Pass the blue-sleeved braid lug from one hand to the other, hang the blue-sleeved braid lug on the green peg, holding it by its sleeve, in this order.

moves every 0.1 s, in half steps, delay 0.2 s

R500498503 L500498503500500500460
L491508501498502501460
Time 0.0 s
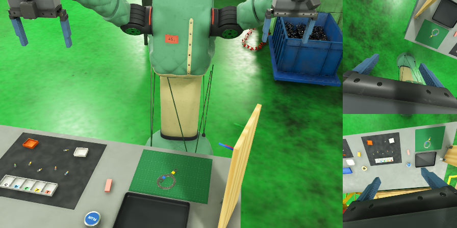C539 R422588428500600500600500494110e375560544 L591598457500600500400500506110e675568549

L479526498498504501460
L460550491496506501460
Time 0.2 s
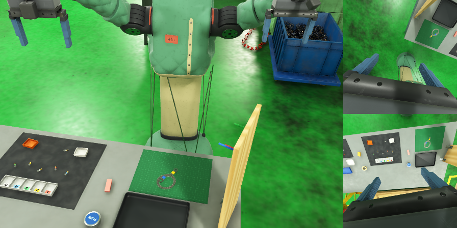C539 R422588428500600500600500494110e375560544 L591598457500600500400500506101e675568549

L445568487494510502460e479508459
L434580485492512503467e475508454
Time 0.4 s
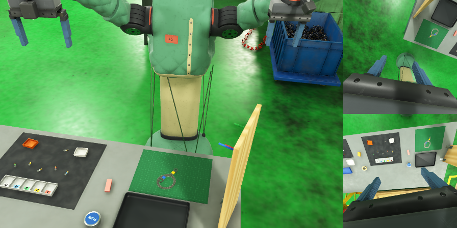C539 R422588428500600500600500494110e376560544 L589601456499600500400499507070e675569548

L431582485492512503500e472510449
L432582484492512503500e469512446
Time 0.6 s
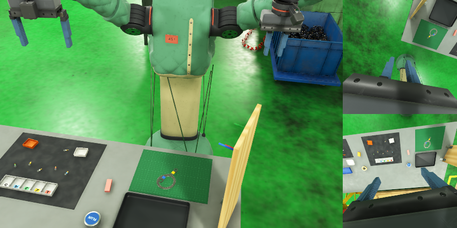C539 R422588428500600500600500494110e376560544 L582610454499600497401499512020e673570545

L434580485492512503500e468514444
L432580484492510503500e464514442
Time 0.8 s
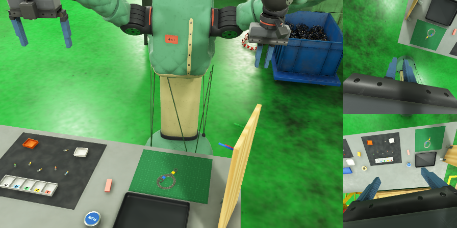C539 R422588428500600500600500494110e376560544 L575619452498600495401499516018e671570541

L432580484491510504500e463516440
L431582482491512504500e458518437
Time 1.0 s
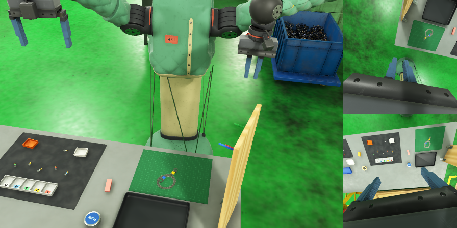C539 R422588428500600500600500494110e376560544 L568628450497600492402499520018e669571536

L431580482492512503500e455518436
L431580482492512503500e452520436
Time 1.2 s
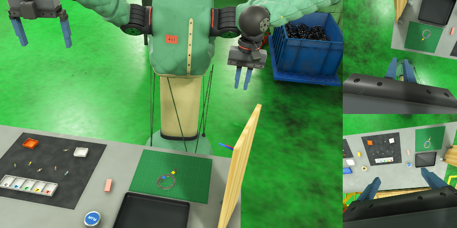C539 R422588428500600500600500494110e375560544 L562635448496599490403498523018e665572531

L432580484492512503500e450522435
L434580483492512503500e448524436
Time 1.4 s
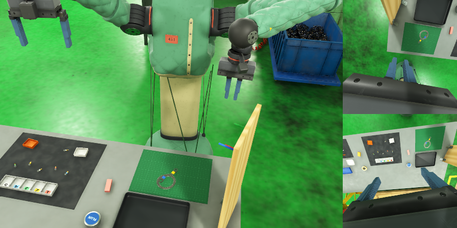C539 R422588428500600500600500494110e375560544 L553646445494599487404498528018e661574526

L433582481492512503500e444528434
L433582481491512504500e442532435
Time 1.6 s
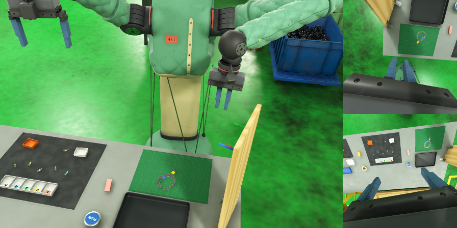C539 R422588428500600500600500494110e375560544 L546655443493599485406498533018e657575520

L434582483491512504500e442534435
L435580484492510503500e441538436
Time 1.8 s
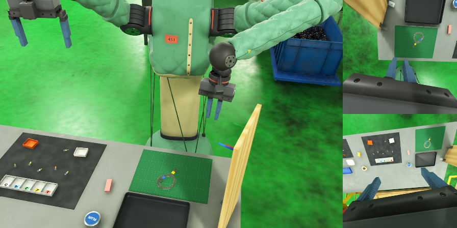C539 R422588428500600500600500494110e375560544 L539664441491598482407498537018e651577514

L435580484493510505500e436540437
L435582484492512503500e436544440
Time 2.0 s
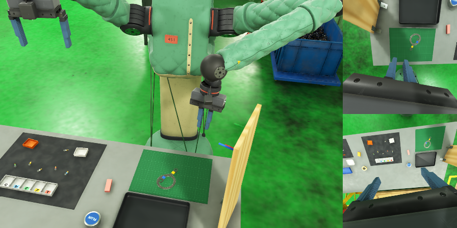C539 R422588428500600500600500494110e375560544 L532673439489597480409498541018e646580508

L436582481492512503500e434546441
L439584482492512503500e433552442
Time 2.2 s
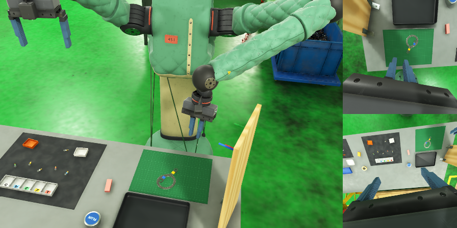C539 R422588428500600500600500494110e375560544 L524682437487597478410498544018e640583502

L440584484491512504500e435554445
L442584484491510504500e434558448
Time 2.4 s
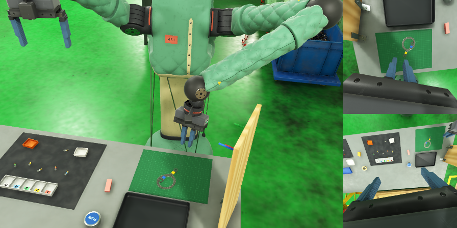C539 R422588428500600500600500494110e375560544 L517691435486596477413499549018e633587497

L441586485492508503500e430562449
L446580486494508502500e433562454
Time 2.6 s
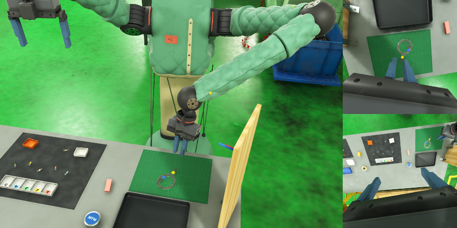C539 R422588428500600500600500494110e375560544 L512698433484595475414499552018e627591492

L450576488e437560459
L464558491497502502500e449550470
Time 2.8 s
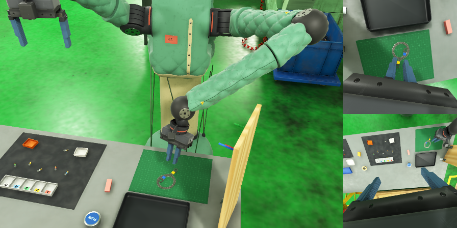C539 R422588428500600500600500494110e375560544 L504710431482595473416500555018e620596487

L477544494e462542478
L489522498
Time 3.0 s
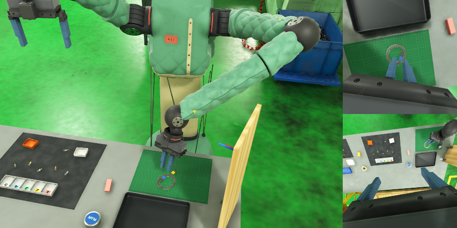C539 R422588428500600500600500494110e375559544 L499718430481594472417500556018e614601483

L496506501
hold
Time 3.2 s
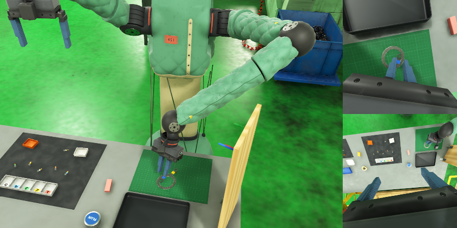C539 R422588428500600500600500494110e375560544 L497723429481594472417500556018e611604481

hold
hold
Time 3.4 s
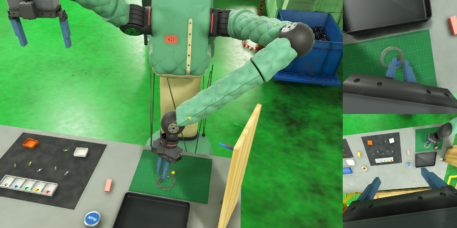C539 R422588428500600500600500494110e375560544 L496723429481594472417500556018e610605481

hold
hold
L505496504
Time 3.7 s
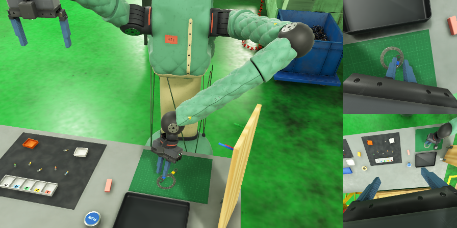C539 R422588428500600500600500494110e375560544 L496723429481594472417500556018e610605481

L505494504
hold
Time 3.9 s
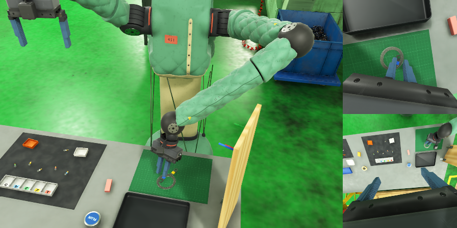C539 R422588428500600500600500494110e375560544 L496723429481594472417500556018e610605481

L502496503
hold
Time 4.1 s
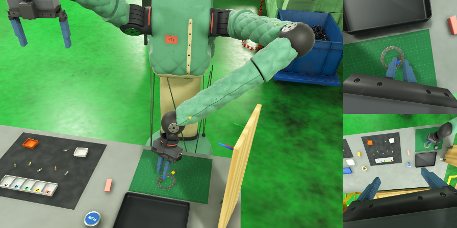C539 R422588428500600500600500494110e375560544 L496723429481594472417500556018e610605481

L501500502
L502508499500502500500
L503518498
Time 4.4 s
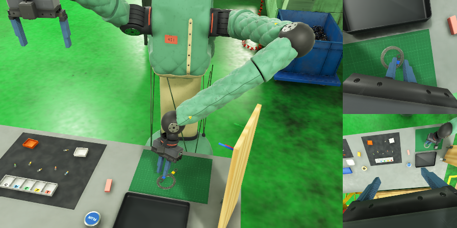C539 R422588428500600500600500494110e375560544 L497723429481594472417500556018e610605481

L505522497
L503520498
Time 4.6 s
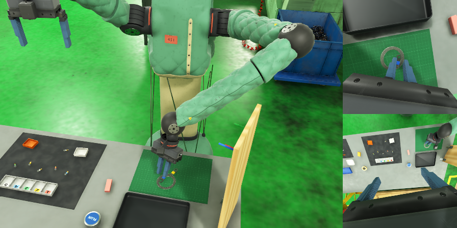C539 R422588428500600500600500494110e375560544 L496724429481594472418500557018e610606481

L503512500
L501506502e501534492
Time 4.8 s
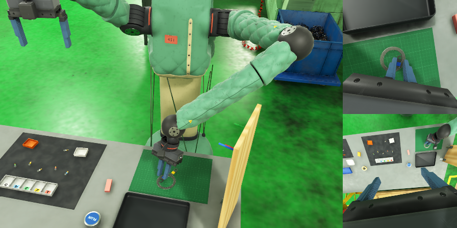C539 R422588428500600500600500494110e375560544 L497726428481594472418500557018e610608480

L503502500e511544492
L507500500e513542494
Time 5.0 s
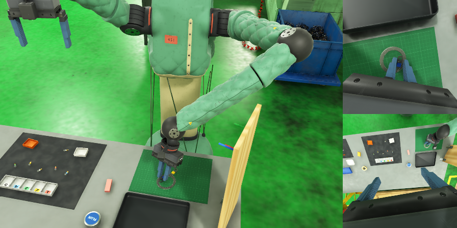C539 R422588428500600500600500494110e375560544 L497728428481594472418500557018e610609480

L512498496
L513498494
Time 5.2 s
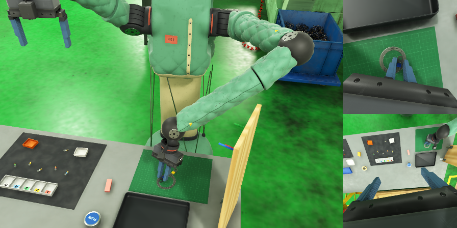C539 R422588428500600500600500494110e375559544 L497729428481594472418500557018e611612479

L511498495
L509496496
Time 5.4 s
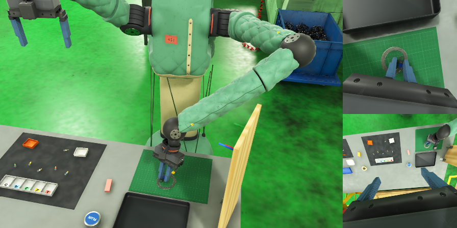C539 R422588428500600500600500494110e375560544 L498729427481594472418500557018e613614479

hold
hold
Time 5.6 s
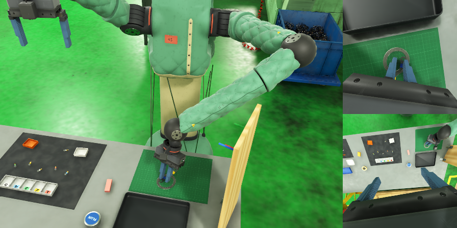C539 R422588428500600500600500494110e375560544 L499729427481594472418500557018e614614480

L502498503500500500516
hold
hold
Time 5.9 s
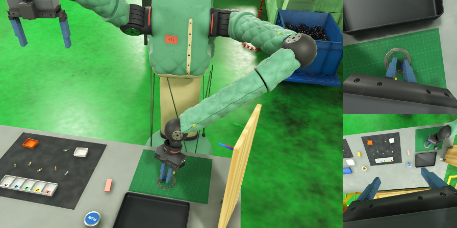C539 R422588428500600500600500494110e375560544 L499729426481594472418500557018e614614480

hold
hold
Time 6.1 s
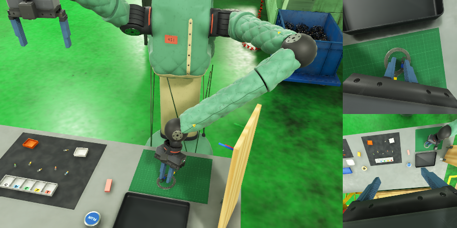C539 R422588428500600500600500494110e375560544 L499729426481594472418500557032e614614480

hold
L503498500500500500482
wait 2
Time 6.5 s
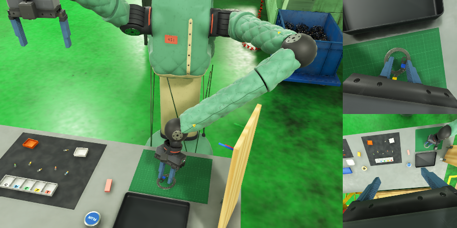C539 R422588428500600500600500494110e375560544 L499729426481594472418500557034e614614480

L502500503
hold
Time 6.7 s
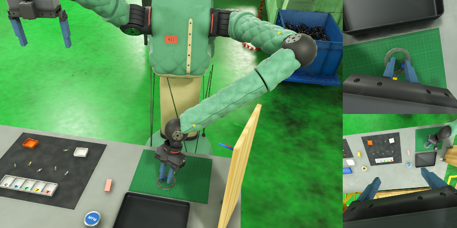C539 R422588428500600500600500494110e375560544 L500729426481594472418500557016e614614480

hold
L502496503500494500520
L502494503500486500500
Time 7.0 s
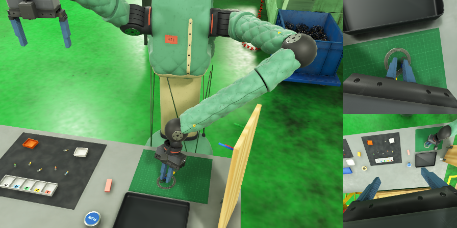C539 R422588428500600500600500494110e375560544 L500729426481594472418500557016e614614480

L501496504500478500500
L499498506500474500500
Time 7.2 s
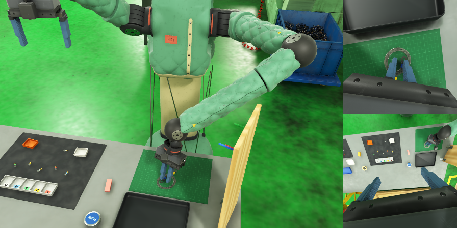C539 R422588428500600500600500494110e375560544 L500729426482594472416500555029e614614480

L501500504500484500500
L501500502
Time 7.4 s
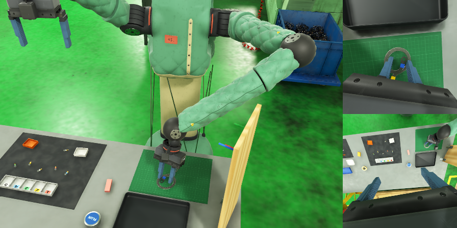C539 R422588428500600500600500494110e375560544 L500729427484594470412500547036e613614479

hold
L501498502500500500480
